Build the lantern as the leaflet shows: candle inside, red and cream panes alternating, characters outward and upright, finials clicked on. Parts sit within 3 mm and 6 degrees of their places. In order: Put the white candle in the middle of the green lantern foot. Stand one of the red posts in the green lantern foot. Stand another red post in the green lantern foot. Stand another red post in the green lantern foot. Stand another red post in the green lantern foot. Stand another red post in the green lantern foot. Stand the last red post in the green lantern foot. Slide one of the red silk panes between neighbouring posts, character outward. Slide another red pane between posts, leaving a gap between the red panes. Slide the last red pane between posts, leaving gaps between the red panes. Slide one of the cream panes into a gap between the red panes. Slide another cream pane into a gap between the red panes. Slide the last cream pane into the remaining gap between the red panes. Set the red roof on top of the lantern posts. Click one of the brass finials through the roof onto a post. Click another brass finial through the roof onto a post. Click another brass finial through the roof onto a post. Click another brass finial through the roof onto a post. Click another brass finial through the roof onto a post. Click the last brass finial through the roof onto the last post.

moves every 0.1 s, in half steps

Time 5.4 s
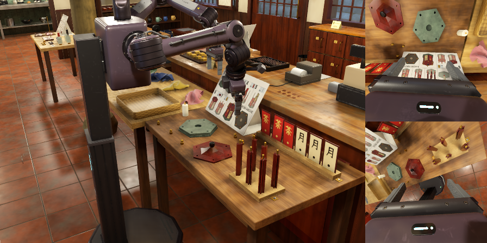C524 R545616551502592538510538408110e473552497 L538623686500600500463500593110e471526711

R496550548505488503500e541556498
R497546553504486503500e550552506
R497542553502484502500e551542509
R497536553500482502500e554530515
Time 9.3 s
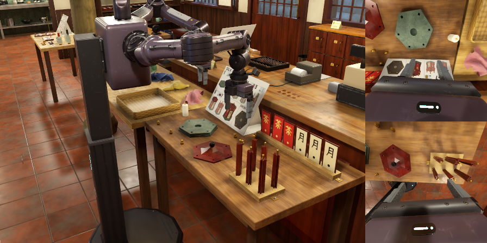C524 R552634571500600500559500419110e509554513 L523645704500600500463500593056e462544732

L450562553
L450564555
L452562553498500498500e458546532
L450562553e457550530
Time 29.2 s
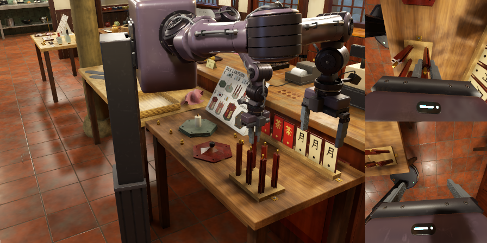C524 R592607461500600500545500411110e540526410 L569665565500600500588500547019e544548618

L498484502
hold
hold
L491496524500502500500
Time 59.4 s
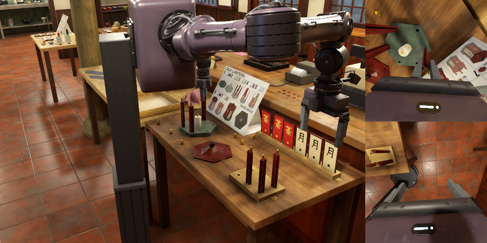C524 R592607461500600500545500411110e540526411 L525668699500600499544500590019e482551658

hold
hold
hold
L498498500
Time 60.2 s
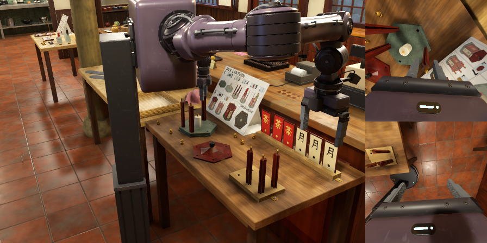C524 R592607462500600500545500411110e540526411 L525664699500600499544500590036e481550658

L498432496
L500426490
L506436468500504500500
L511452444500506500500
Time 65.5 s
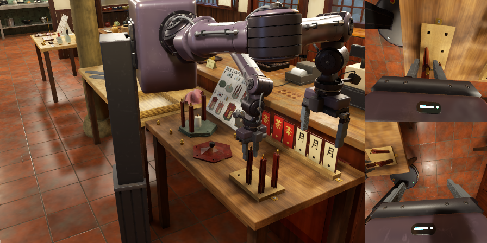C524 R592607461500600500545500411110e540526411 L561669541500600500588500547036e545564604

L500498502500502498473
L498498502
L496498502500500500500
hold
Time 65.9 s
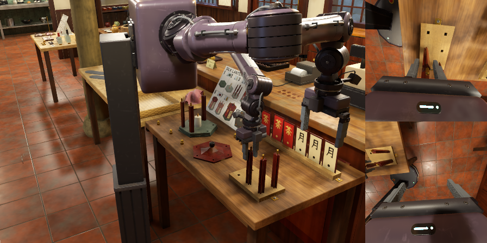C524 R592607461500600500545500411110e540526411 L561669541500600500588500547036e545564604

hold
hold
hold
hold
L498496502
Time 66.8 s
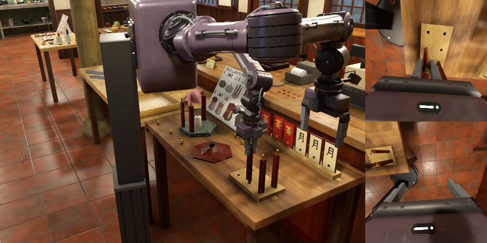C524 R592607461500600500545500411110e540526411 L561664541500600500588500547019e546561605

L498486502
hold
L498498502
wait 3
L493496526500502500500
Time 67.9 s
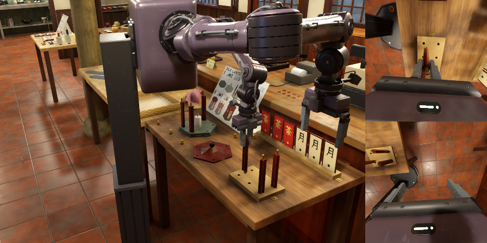C524 R592607461500600500545500411110e540526411 L558661556500600499590500543019e540557620

L481494603500508500500e458470572
L479496601500508500500e450474572
L479498601500510500500e445476567
L479498603500510500500
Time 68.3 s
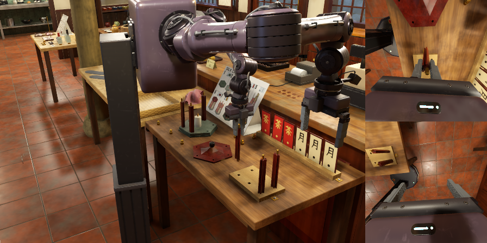C524 R592607461500600500545500411110e540526410 L554661579500600499593500536019e529551637

L479498605500508500500
L479498605500508500500
L479498605502508500500
L481498601502508500500
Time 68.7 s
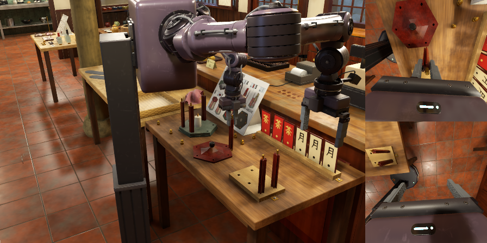C524 R592607461500600500545500411110e540526410 L551660599500600499595500531019e513547650

L481498603500508500500
L481498603500508500500
L481498603500508500500
L481498603500510500500e435502517
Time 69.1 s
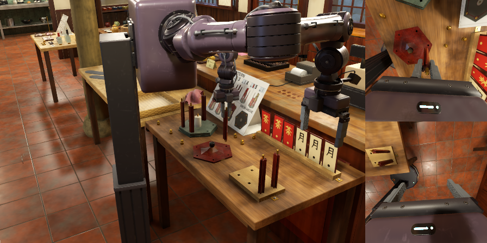C524 R592607461500600500545500411110e540526410 L546660625500600499597500524019e496544656

L479498601502510500500e439504513
L479498603502508500500e454500508
L481496601500508500500e468496504
L481496601500508500500e476494503
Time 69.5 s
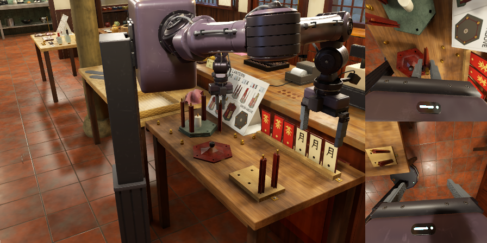C524 R592607461500600500545500411110e540526411 L542660646500600500598500518019e484544658

L481496601502508500500e484494501
L481498599502508500500
L481498597500508498500
L484498583500508498500
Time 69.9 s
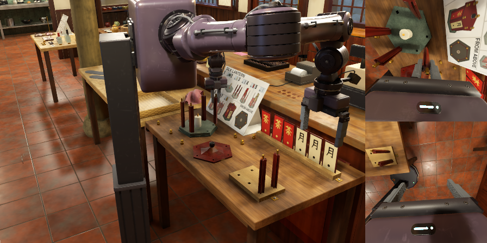C524 R592607462500600500545500411110e540526411 L538660671500600499599500511019e481543659

L487500565502506500500
L492510540502504500500
L495520518
L496514506
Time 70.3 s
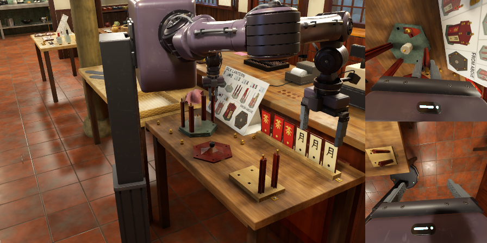C524 R592607462500600500545500411110e540526411 L536662682500600500600500507019e483545658

hold
hold
L498498496500500500500
hold
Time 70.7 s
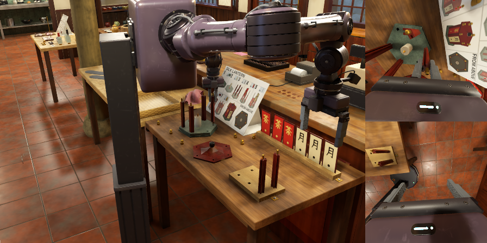C524 R592607462500600500545500411110e540526411 L536663682500600500600500507019e483545658

L498500498
L498506496
L498508494
L498508496
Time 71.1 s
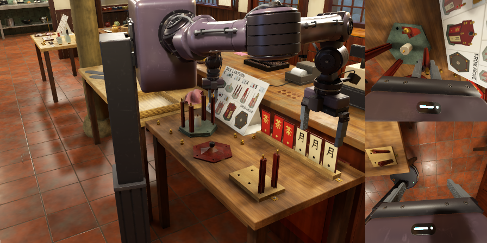C524 R592607462500600500545500411110e540526411 L536664681500600500600500507019e484545658

L498508498
L498510498
L498512498
L498512498
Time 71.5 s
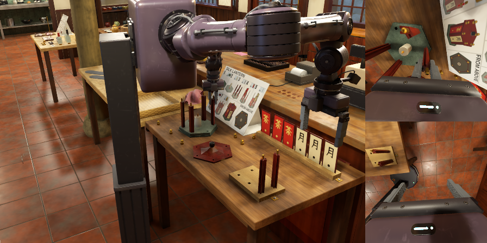C524 R592607462500600500545500411110e540526411 L536667681500600500600500507019e486546658

L498508498
hold
hold
hold
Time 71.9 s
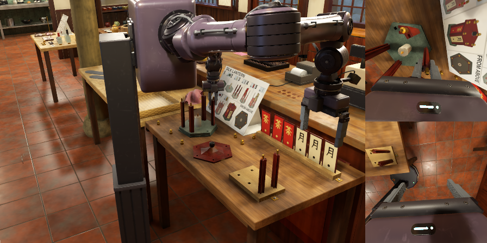C524 R592607461500600500545500411110e540526411 L536668681500600500600500507019e486547658

L498502498498500500517
hold
hold
hold
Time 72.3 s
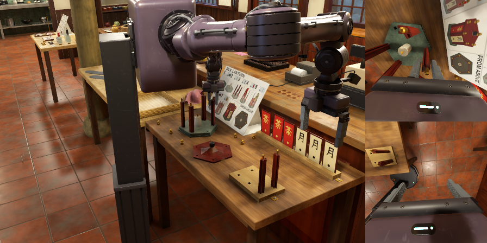C524 R592607461500600500545500411110e540526411 L536668681500600500600500507034e487547658

hold
hold
L498492498
L498474498
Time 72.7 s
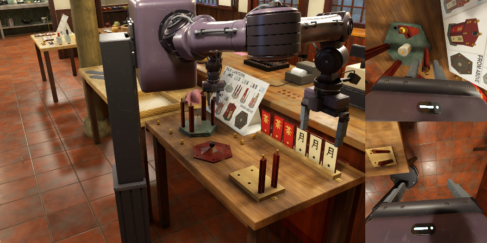C524 R592607462500600500545500411110e540526411 L536668681500600499600500507036e486547658

L498452498
L498434496
L498428492
L505436474500498500500
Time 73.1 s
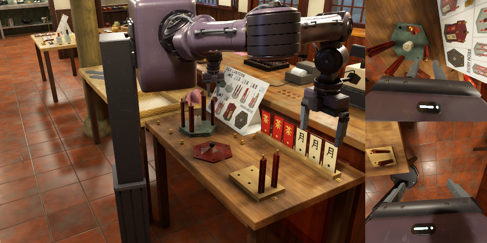C524 R592607462500600500545500411110e540526411 L536653680500600500600500508036e479543659

L514450453500496500500
L521468431500494502500
L526486415500494502500
L529498405500492500500e528496501
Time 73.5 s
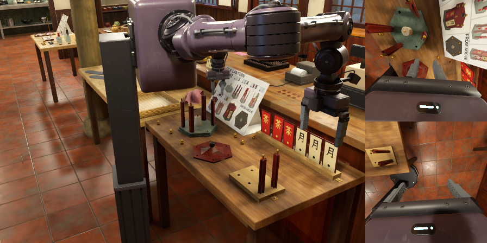C524 R592607462500600500545500411110e540526411 L542648664500600500599500512036e477541659

L531500401500492500500e538494500
L531500401500492500500e546496498
L529502403500492500500
L529502403500492500500
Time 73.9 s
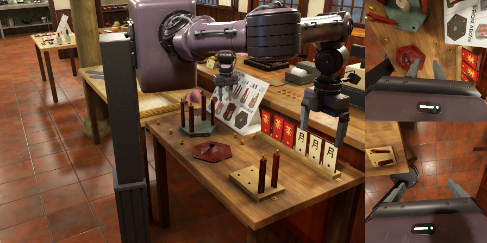C524 R592607461500600500545500411110e540526411 L548648645500600500598500518036e486541658

L527502403498492500500
L529502403498492500500
L529502403500492500500
L529502401500492500500e575508476
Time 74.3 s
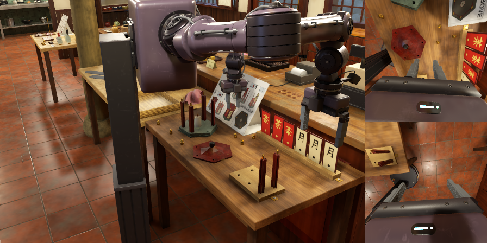C524 R592607461500600500545500411110e540526411 L556649620500600500597500525036e500543655

L531502403500492498500e580506468
L529502405500492500500
L527502405498492500500
L529502405498492500500
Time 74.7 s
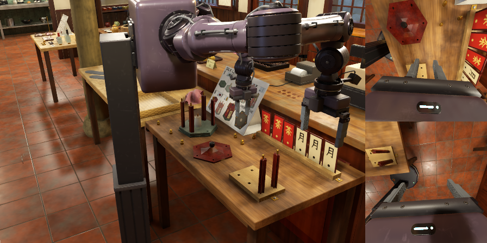C524 R592607461500600500545500411110e540526411 L563650599500600499595500531036e516545648

L531502405500492500500
L529502405500494500500e573514438
L529502405500494498500e567514433
L529500405500492498500e562516429
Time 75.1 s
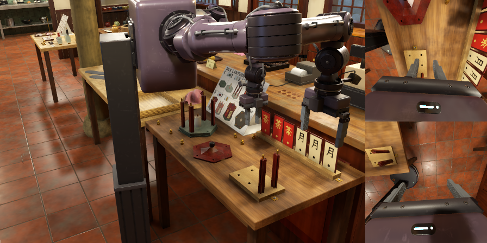C524 R592607461500600500545500411110e540526410 L569651580500600500594500535036e532549634

L527502403500492500500e558518423
L529502405500492500500e552520418
L529502407498492498500e544516420
L529502407498492498500
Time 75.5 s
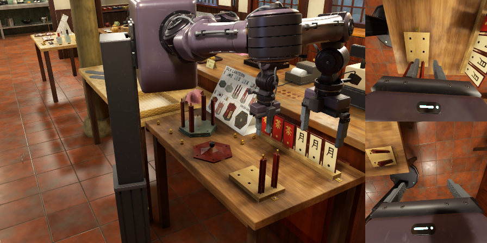C524 R592607461500600500545500411110e540526410 L577652555500600500591500542036e543552617

L529500407500492500500
L524500415500494500500
L522500427500494498500
L517500443498494498500
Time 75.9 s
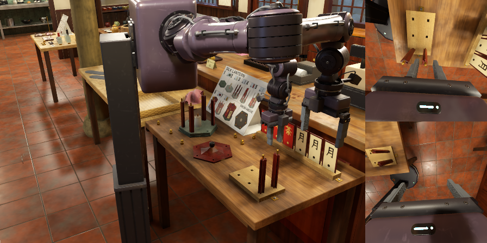C524 R592607461500600500545500411110e540526411 L583652537500600500588500547036e549555598

L510500460
L503500482500498500500
hold
hold
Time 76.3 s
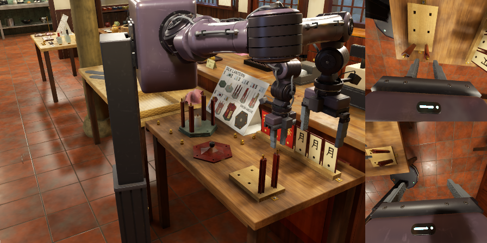C524 R592607461500600500545500411110e540526411 L585652533500600500588500548036e550556593

hold
hold
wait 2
L496496502
hold
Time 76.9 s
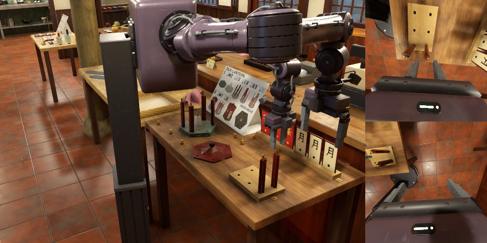C524 R592607461500600500545500411110e540526411 L584652533500600500588500548036e550556593

L498498502
hold
hold
L498520504
L498542504500502500500
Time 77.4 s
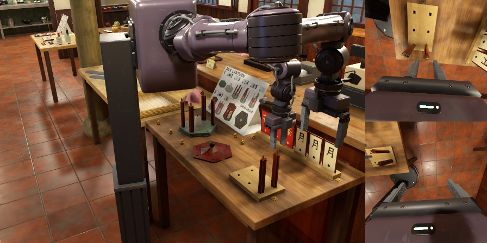C524 R592607461500600500545500411110e540526411 L585654533500600500588500548036e550557592

L498554504
L498556502e495524476
L498550502
L498538502
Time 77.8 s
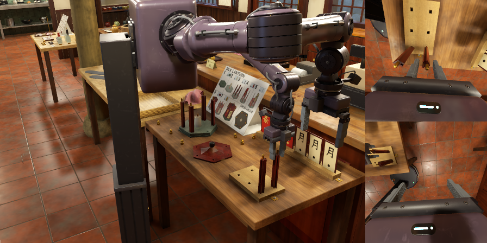C524 R592607461500600500545500411110e540526411 L585666533499600500588501547036e548563588

L498520502
L496504502
hold
L498496502500500498473
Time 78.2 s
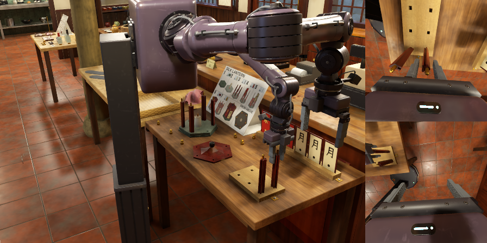C524 R592607461500600500545500411110e540526411 L585669533500600500588500547036e548564588

hold
hold
hold
hold
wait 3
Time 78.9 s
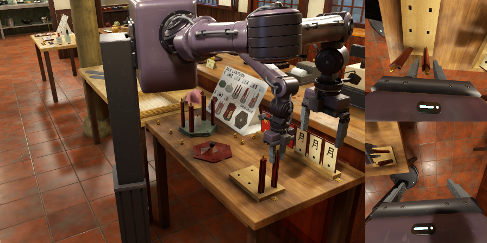C524 R592607461500600500545500411110e540526411 L585669533500600500588500547035e548564588

hold
hold
hold
L496486502
